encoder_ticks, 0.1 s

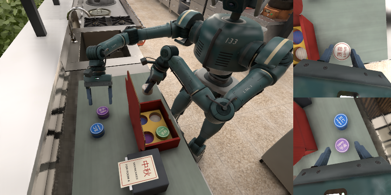R joints 78 37 -70 70 -89 70 -28, 630 -180 88, 28 44 -85, 83 -55 -1, 76. L joints 68 -2 -71 101 -128 97 46, 394 -138 86, 29 -28 -91, -69 -72 0, 55. Torso joints 343. Base. Camera 795 311 588, -48 -54 -69, -77 64 4
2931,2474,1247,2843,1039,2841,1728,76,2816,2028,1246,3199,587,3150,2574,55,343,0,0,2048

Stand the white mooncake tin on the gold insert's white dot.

2931,2473,1246,2843,1039,2841,1728,76,2857,2064,1294,3229,643,3188,2570,47,344,0,0,2048
